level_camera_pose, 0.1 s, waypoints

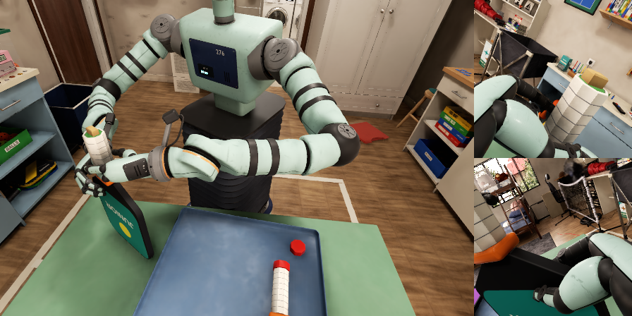R -278 413 400, 74 34 -58, -62 0 -79, 8, tips 14 28 104, 19 48 105, 5 49 105. L -247 313 376, -76 27 59, 61 1 79, 29, tips 13 -11 105, 13 -67 106, 5 -37 55. Base. Camera 599, 3 62 79, 100 -5 0
R430603350574534442438500421008t500500500i500500500m500500500 L438578344424527559561501579029t500500500i500500500m500500500 B500500500

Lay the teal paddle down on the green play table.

R430604350573534441438500422000t502532483i497479490m500489494 L439578344424527559561501579035t500503500i500495500m500500507
